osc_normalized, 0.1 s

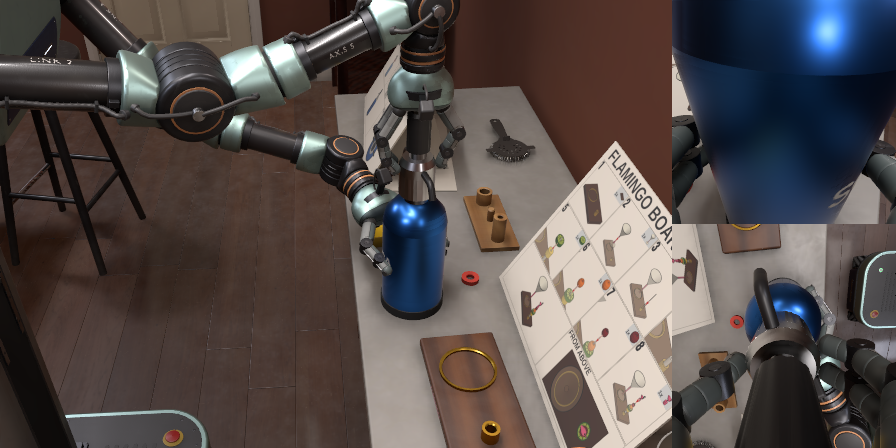R 666 -62 272, -1 0 -100, -100 -1 1, 52, tips 0 -36 145, 12 33 146, -12 34 146. L 667 -62 93, 45 -85 -26, -88 -47 0, 92, tips 0 56 146, 12 -53 147, -12 -54 146. Base. Camera 526 -954 815, 2 81 -59, 100 -4 -3

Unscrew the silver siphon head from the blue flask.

[0.000, 0.000, 0.000, 0.000, 0.000, 0.000, 0.01, 0.000, 0.000, 0.000, 0.000, 0.000, 0.000, 0.000, 0.000, 0.000, 0.000, 0.000, 0.000, 0.000, 0.000, 0.000, -0.22, 0.000, 0.000, 0.000, 0.000, 0.000, 0.000, 0.000, 0.000, 0.000, 0.000, 0.000, 0.000]
